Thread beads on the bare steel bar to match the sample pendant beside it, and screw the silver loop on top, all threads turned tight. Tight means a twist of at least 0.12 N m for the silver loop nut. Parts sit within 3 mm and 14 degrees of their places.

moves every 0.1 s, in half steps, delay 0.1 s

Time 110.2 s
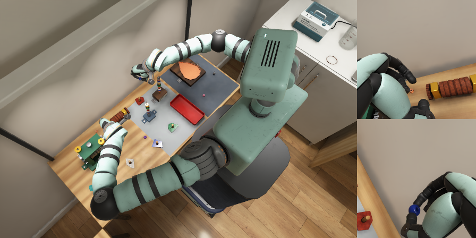C566 R462737401500600500410500543006t515525590i515550592m506537559e548697429 L430754355515593534592500461018t514482591i514439592m505464562e453684262

R556508420500528500500
R553516428500524500500e484508477
R530522444500514500500
R505526462500506498500
R499516480
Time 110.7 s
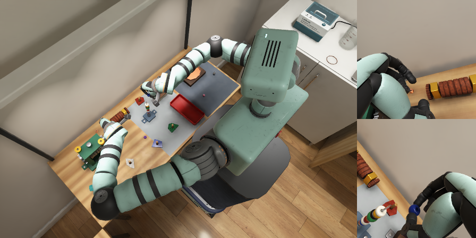C566 R471742384499600501418499558006t515525590i515550592m506537559e544700423 L430754355515593534592500461018t514482591i514439592m505464562e453684262

hold
R502498502
hold
hold
R497498492
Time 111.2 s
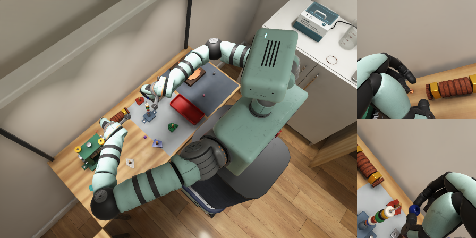C566 R471742383500600500418500558006t515525590i515550592m506537559e544701422 L430754355515593534592500461018t514482591i514439592m505464562e453684262

R491500487
R493500486
R497502490
R500504496
R502504500
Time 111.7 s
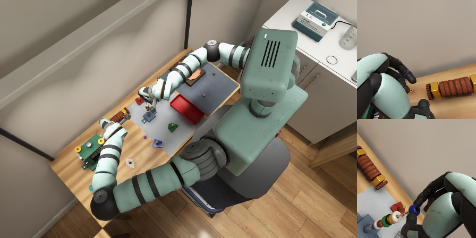C566 R468744380500600500418500558006t515525590i515550592m506537559e542701419 L430754355515593534592500461018t514482591i514439592m505464562e453684262

R504506500
R504510500
R502518500
R502524500496502502500
R504520502485502511500
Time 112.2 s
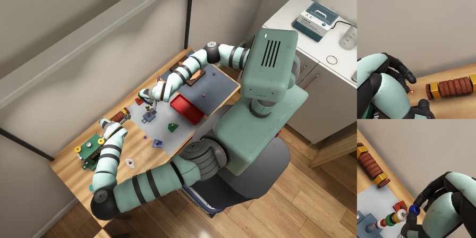C566 R468749380499600499419500558006t515525590i515550592m506537559e543704419 L430754355515593534592500461018t514482591i514439592m505464562e453684262

R506514502475500518500
R506508502469500520500
R504504502471500520500t500501500
R504500502483500513500t500501500i500499500
Rt500499500i500501500
